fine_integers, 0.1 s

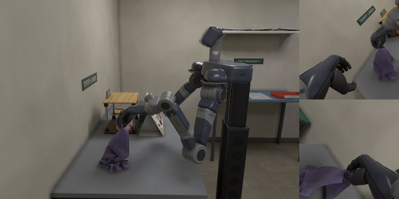R 564 26 1021, 41 -1 -91, 85 36 38, 0, tips 16 41 125, 21 58 125, 4 55 128, -12 50 122, -28 51 109. L 484 276 1128, 40 -14 -91, -79 45 -42, 44, tips 15 -17 124, 21 -76 125, 4 -76 125, -12 -77 122, -28 -79 109. Base. Camera 376 1294 1508, 2 -97 -24, -100 -2 0
56417,2569,102145,15662,22910,3234,21,1642,4123,12462,2078,5831,12496,430,5456,12752,-1206,4959,12194,-2759,5128,10929,48438,27609,112771,-14449,24212,-4763,4376,1494,-1728,12428,2110,-7574,12528,397,-7633,12511,-1244,-7661,12164,-2775,-7897,10915,0,0,0

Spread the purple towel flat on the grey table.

54994,3561,107378,13628,22793,4018,0,1724,6122,11640,2027,5044,12221,482,4470,12291,-1204,4959,12191,-2793,5154,10929,47527,27735,109454,-12644,25940,-4241,4412,1510,-1699,12442,2107,-7580,12525,394,-7568,12514,-1246,-7642,12161,-2757,-7954,10906,-5,-3,2
